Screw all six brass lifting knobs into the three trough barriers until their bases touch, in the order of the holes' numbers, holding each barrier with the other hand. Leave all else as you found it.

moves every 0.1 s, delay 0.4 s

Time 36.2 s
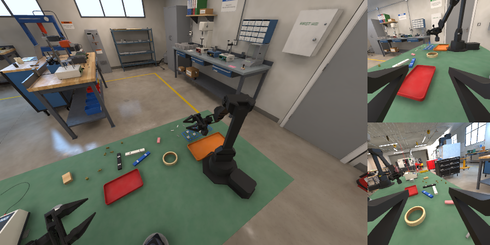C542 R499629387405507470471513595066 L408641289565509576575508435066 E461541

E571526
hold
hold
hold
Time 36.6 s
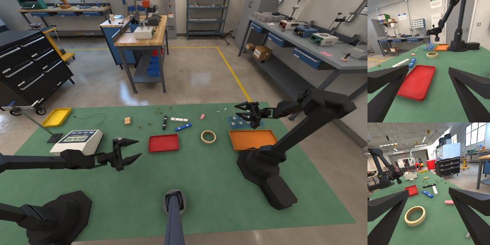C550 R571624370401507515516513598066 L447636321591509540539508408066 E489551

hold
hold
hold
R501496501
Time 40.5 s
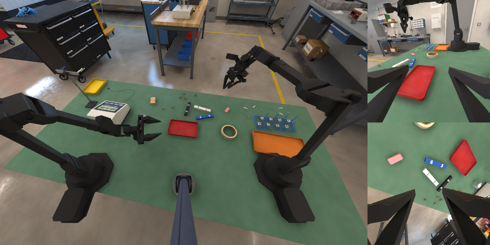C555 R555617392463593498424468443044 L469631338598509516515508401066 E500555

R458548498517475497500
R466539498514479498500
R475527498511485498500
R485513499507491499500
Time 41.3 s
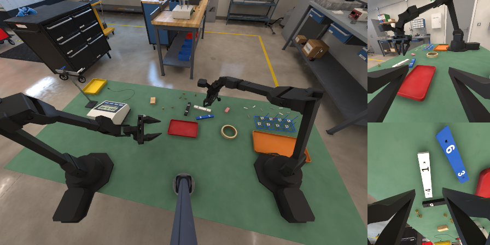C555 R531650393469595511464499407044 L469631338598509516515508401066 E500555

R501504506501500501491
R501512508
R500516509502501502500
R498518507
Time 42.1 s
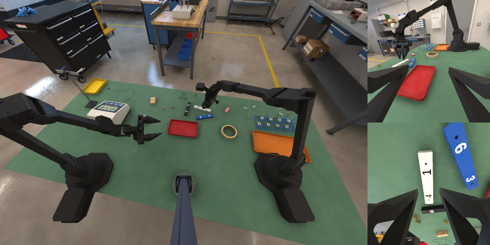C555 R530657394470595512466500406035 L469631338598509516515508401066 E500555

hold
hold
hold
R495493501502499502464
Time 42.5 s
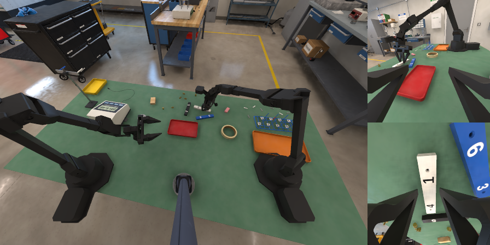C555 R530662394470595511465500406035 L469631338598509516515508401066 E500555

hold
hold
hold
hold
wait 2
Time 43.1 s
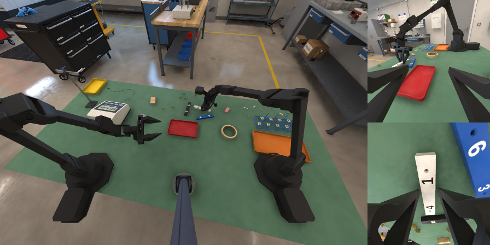C555 R529663394469594511466500406027 L469631338598509516515508401066 E500555

hold
R498478505503500502500 L500488500503502498500
R500463508505501503500 L499481497506505499500
R499449505505500503500 L499473487513513501500
R495437502 L499469476522520503500
R486435494505499504500 L496472465531529507500
R475437485505498505500 L490479460538534511500
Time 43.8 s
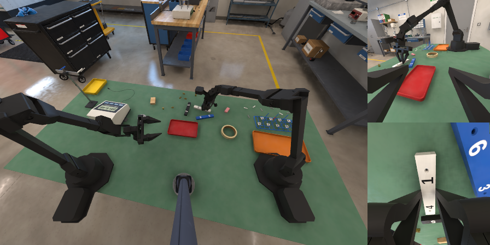C555 R529663394469594512466500406019 L469631338598509515515508401066 E500555

R460443472505496505500 L482489464543536514500
R449447462505495505500 L474497472545536517500
R444453455505494505500 L466504483547534519500
R444458451504493505500 L459507496547531521500
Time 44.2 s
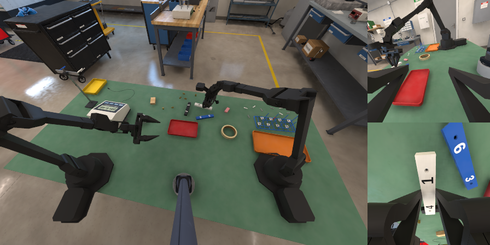C555 R530654393469595512465500406019 L468626330599512498495525403066 E500555

R445463450504493505500 L453509509547527523500
R447469449504494505500 L449508521547524525500
R450481446503494504500 L445504532547521526500
R453492441502494503500 L442499541547519527500
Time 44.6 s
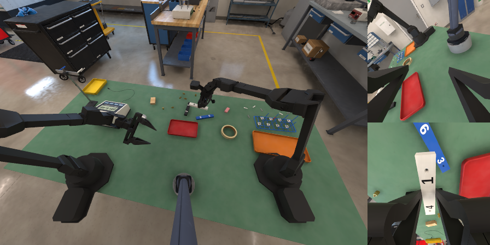C555 R518644382468594511469500405019 L461626319588537471453557433066 E500555

R456500439502494502500 L439490549546516527500
R460507437501494502500 L438483554544513527500
R464514437501494501500 L440474555541510526500
R467517438501494501500 L444469552538507525500
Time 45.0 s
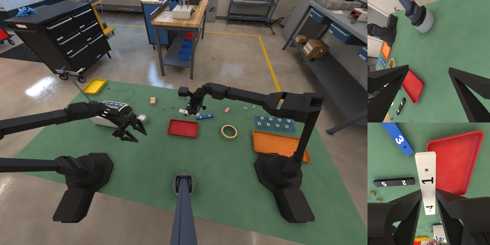C555 R503642366467594509475500403019 L446630321564572474423561481066 E500555

R471520443501494502500 L455468543531505520500
R476524451501495502500 L468471532524503515500
R484528465500496502500 L481478521
R490530478
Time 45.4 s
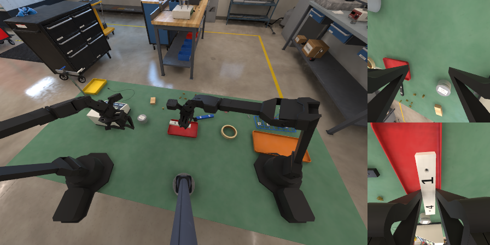C555 R491645346466594507481501402019 L426629335536593504408535518066 E500555

R495527489500499502500 L497487508506500500500
R497521495
R498512497
R497506498
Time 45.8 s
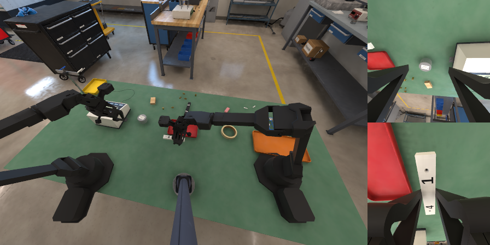C555 R483653329465594505488501401019 L414623345518595527405510529066 E500555

hold
hold
hold
hold
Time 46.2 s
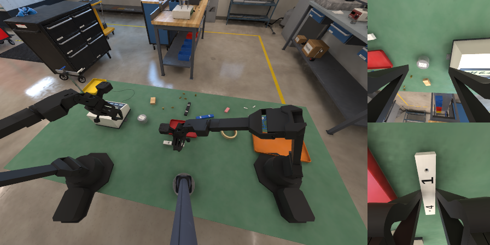C555 R483663327465594505488501401019 L413622346517594529405508529066 E500555

R499500498500499501517
hold
hold
R500500504
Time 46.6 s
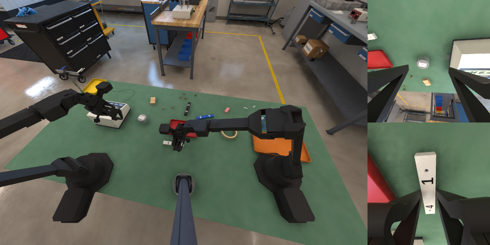C555 R483663327464593505488501401019 L413622346517594529405508529066 E500555

hold
hold
R500486507501500502500 L508490509502503500500
R501473508502501503500 L516489516501507501492
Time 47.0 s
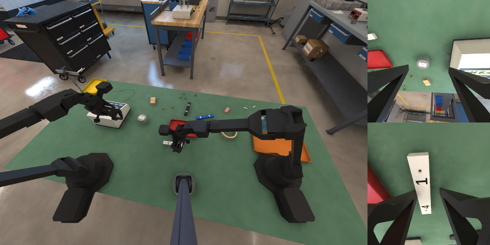C555 R482663325464593504489500401036 L413622346517594529405508529066 E500555

R505460511502502503500 L528487529501514503500
R510448516502504504500 L538486540501519504490
R516444522502506504500 L547487549501522504500
R524447530502508504500 L552491553501523504494
R534453539502509503500 L557498554501524504500
R541457545503511503500 L560504552501525504494
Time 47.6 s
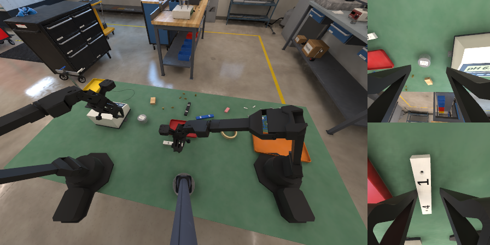C555 R483662326465594504489500401036 L416621349516595528406506535058 E500555

R547460548504511502500 L561511550501525504500
R550463547504511501500 L560516547501525504496
R553465545504511501500 L560521544501525504500
R556466543504512501500 L559525541501525503500
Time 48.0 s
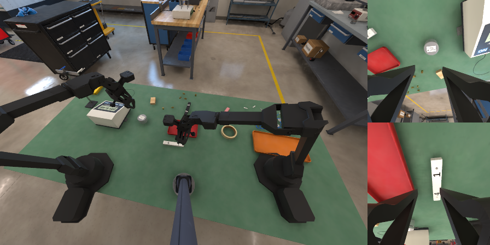C555 R490650333465593507483501401036 L430620365517596523418501557045 E500555

R558467540504512500500 L558530537501525503500
R560467537505512500500 L556534534501524502500
R562469532504512500500 L554537529501523502500
R562471528504512500500 L551537524501522501500
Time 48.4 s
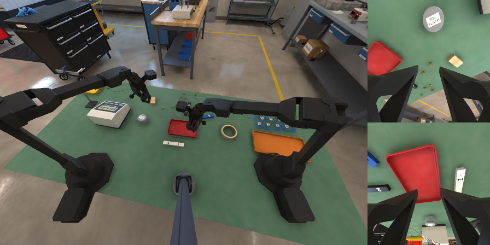C555 R505642347467594513471504404036 L447627379516597517437497577035 E500555

R562474523504512500500 L541530518501518500500
R559476520504512499500 L531521513501513500500
R549480514504509499500 L519508509502508499500
R536482511503507500500 L512498506
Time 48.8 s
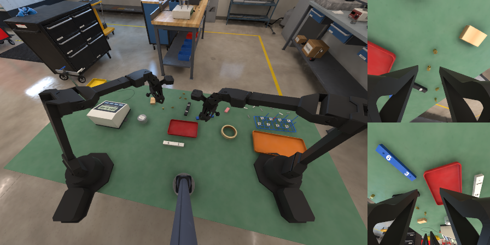C555 R524636358472594520459507409036 L464640390515598511460496591035 E500555

R522486506
hold
hold
hold
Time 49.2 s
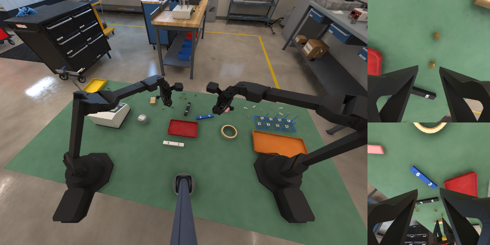C555 R542631365477594525448510415036 L473652394514599507475496597035 E500555

L502495505502500497496
L499502508502498497491
L498510510502497497500
L497516511502497497496
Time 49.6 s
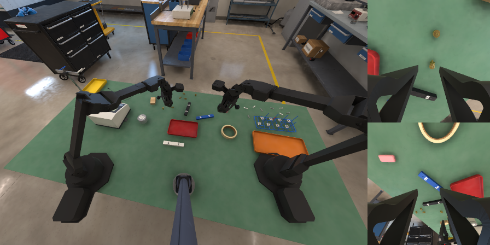C555 R548630366479594526445511417036 L474653395514599507476496597035 E500555

L499516510502497497500
L501513508
L503508506
L504503505
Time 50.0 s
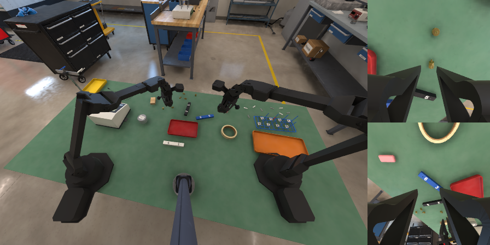C555 R548630366479594526445510417036 L474654396515598508476496597026 E500555

hold
hold
hold
hold
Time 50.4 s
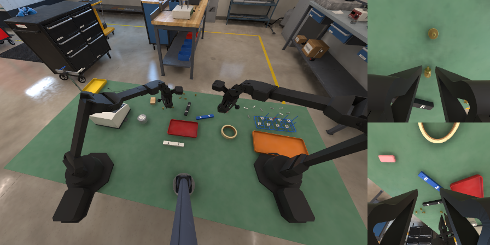C555 R548630366479594526445510417036 L474661398517598509474495596022 E500555

L509487505
L513486505503500497500
L514486505
L513488503
L510490503
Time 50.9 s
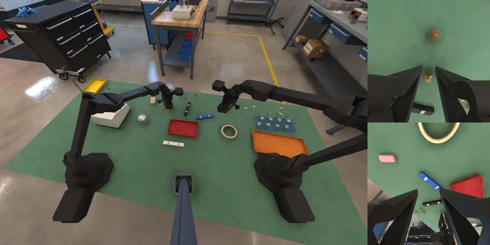C555 R548630366479594526445510417036 L474663397516598509474496596022 E500555

hold
L506489504
hold
L505487504
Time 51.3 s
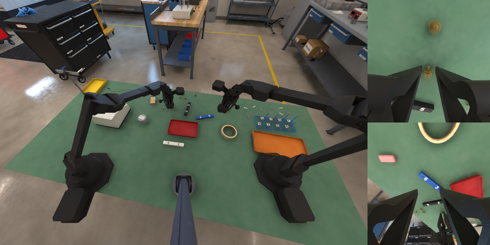C555 R548630366479594526445510417036 L476663398517598509474495596022 E500555

L501481505503499497500
L497477506
L495486505502499498500
L494494505501499499500
L495496505
L495497505
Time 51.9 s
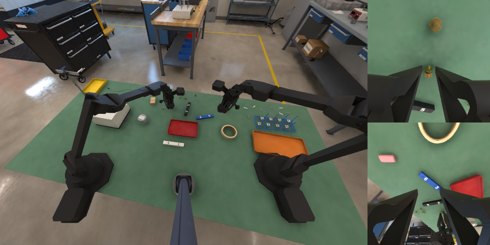C555 R548630366479594526445510417036 L476663398517598509474495596022 E500555

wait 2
L496486506502499498500
L497479506503499497500
L496487506502499498500
L495496505501500499500
L495499505501500500500
hold
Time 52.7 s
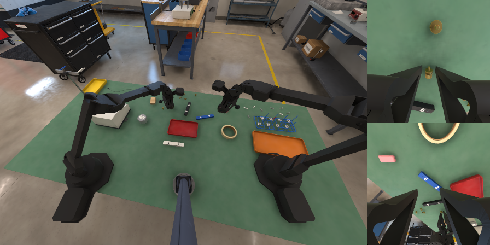C555 R548630366479594526445510417036 L476663398517598509474496596022 E500555

hold
L495499505501499500478
hold
hold
hold
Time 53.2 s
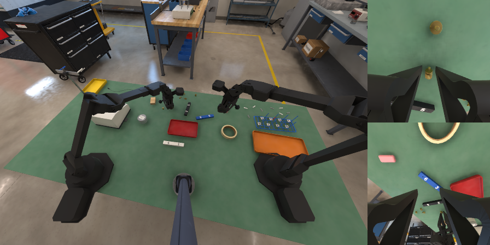C555 R548630366479594526445510417036 L475663398518598509474496596022 E500555

hold
hold
hold
hold
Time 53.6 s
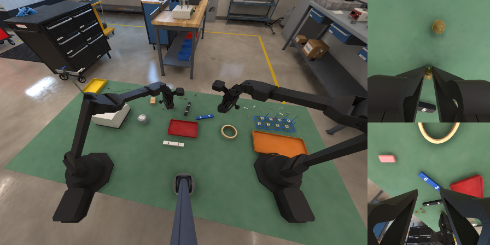C555 R548630366479594526445510417036 L476663397518598509474496597011 E500555

R491488502503495501500 L496480508503499498500
R481486503505488501497 L497463509504499497500
R468480503507477500500 L497451502502501496500
R456476502509467498496 L500442493500504493500
R449473500512460497500 L508439478495511487500
R446470498513456497500 L515443462490517482500
R444470496514454497500 L520447448487521475500
